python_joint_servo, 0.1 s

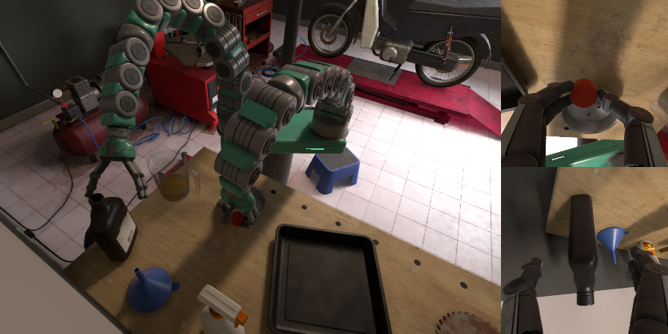R joints 32 3 22 29 -23 7 -124, 579 -527 160, 73 -2 -69, 3 100 0, 126, tips 0 -73 146, 12 73 146, -12 73 147. L joints -29 18 -3 7 8 33 101, 609 -196 89, -11 -2 -99, -41 -91 7, 30, tips 0 24 145, 12 -23 147, -12 -23 147. Camera 1034 -179 740, -69 3 -72, 1 100 2
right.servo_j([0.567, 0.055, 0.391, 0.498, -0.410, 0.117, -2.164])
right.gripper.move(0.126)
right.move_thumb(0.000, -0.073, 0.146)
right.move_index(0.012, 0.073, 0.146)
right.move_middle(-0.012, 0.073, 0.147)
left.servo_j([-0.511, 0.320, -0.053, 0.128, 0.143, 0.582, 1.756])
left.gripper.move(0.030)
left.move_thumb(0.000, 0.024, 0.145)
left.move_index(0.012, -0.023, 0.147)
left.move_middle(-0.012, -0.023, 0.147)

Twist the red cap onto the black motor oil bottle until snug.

right.servo_j([0.595, 0.023, 0.343, 0.502, -0.356, 0.152, -2.061])
right.move_thumb(0.000, -0.076, 0.146)
right.move_index(0.012, 0.074, 0.146)
right.move_middle(-0.012, 0.074, 0.147)
left.servo_j([-0.511, 0.320, -0.053, 0.129, 0.143, 0.581, 1.756])
left.gripper.move(0.015)
left.move_thumb(0.000, -0.005, 0.132)
left.move_index(0.012, 0.002, 0.137)
left.move_middle(-0.012, 0.002, 0.137)
